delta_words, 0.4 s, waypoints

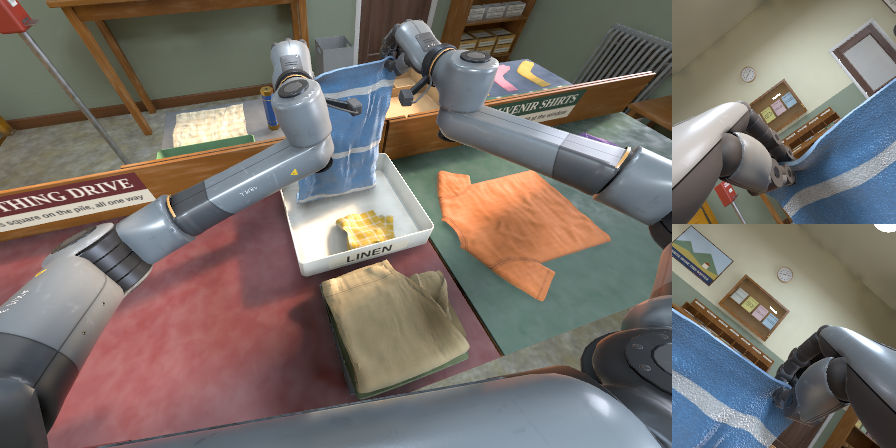R 114 246 629, -27 65 71, -27 -76 59, 0, tips 17 42 121, 24 56 124, 6 55 124, -13 51 121. L -78 255 570, -15 66 74, 17 75 -64, 0, tips 15 -39 124, 24 -51 125, 6 -52 126, -13 -48 121. Base. Head -8 53. Camera 674, 0 80 60, 100 0 0

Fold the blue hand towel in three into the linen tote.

R right 3 down 15 near 9 tipaway 0t504523488i499485494m500491496r500500500 L right 3 down 15 near 10 tipaway 0t507464482i498521490m500512494r500500500 B500500500 E499500
